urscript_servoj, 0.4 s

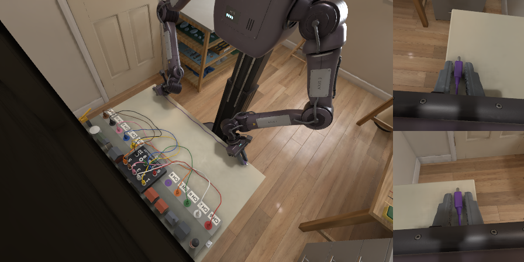R joints 7 44 -76 85 18 -94 -38, 251 -376 815, 2 -79 -61, -100 -2 0, 19. L joints 6 38 -78 88 36 -97 -51, 235 304 816, -2 70 -71, 100 3 0, 19. Torso joints 925. Base. Camera 738 342 1661, -45 -32 -84, -70 71 10
servoj([0.1266, 0.7660, -1.3218, 1.4816, 0.3091, -1.6417, -0.6687]) # right
rq_move(211) # right
servoj([0.1086, 0.6673, -1.3650, 1.5332, 0.6269, -1.6908, -0.8835]) # left
rq_move(211) # left
set_torso([0.925])
set_base([0.000, 0.000, 0.0000])

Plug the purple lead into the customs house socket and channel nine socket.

servoj([0.1170, 0.7655, -1.3038, 1.4813, 0.3060, -1.6322, -0.6790]) # right
rq_move(255) # right
servoj([0.1068, 0.6632, -1.3599, 1.5266, 0.6251, -1.6875, -0.8863]) # left
rq_move(255) # left
set_torso([0.924])
set_base([0.000, 0.000, 0.0003])
